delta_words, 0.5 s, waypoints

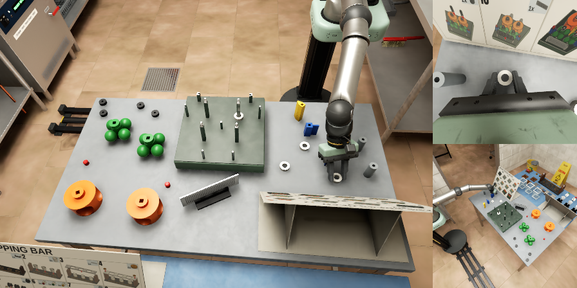R 338 894 471, 8 86 -50, -99 0 -16, 32. Base. Camera 912, -6 82 57, 100 7 0

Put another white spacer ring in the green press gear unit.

R left 2 up 37 away 11 ccw 2 close 10
